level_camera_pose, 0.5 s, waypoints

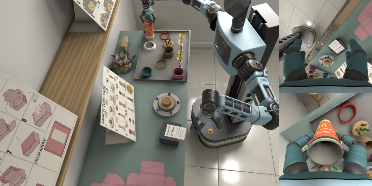R -98 1197 1501, 0 100 0, 81 0 -58, 52, tips 19 -34 131, 19 34 131, -19 35 131, -19 -36 131. L 174 1064 530, 0 100 0, -89 0 -46, 112, tips 19 66 131, 19 -66 131, -19 -66 131, -19 66 131. Base. Camera 1362, -11 81 57, 99 14 0
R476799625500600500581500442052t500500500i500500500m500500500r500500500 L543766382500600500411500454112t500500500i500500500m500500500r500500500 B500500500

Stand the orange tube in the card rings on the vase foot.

R476785620499600500581500442037t500505500i500491499m500490499r500511499
